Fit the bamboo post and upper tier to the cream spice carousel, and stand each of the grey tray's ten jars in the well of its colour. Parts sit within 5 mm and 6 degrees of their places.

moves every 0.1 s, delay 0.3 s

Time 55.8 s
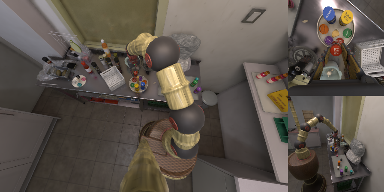C569 R475693386501600500412501453040e513560310

hold
hold
R501498499
hold
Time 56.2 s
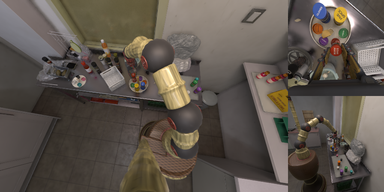C569 R471697385500600500412500453040e510562311

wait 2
R502498499
R502501499
R503503499
R503503499
R503503498
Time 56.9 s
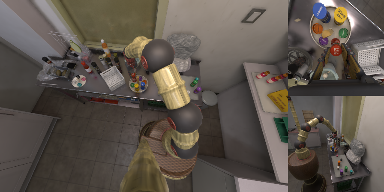C569 R471697385500600500412500453040e510563311

R502503498
R501504498
R500503499
R500504499
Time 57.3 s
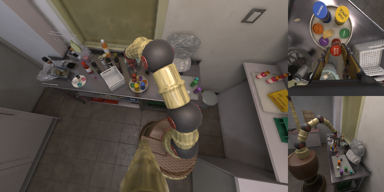C569 R472700385500600500412500453040e510563312

R501503499
hold
R501499498
hold
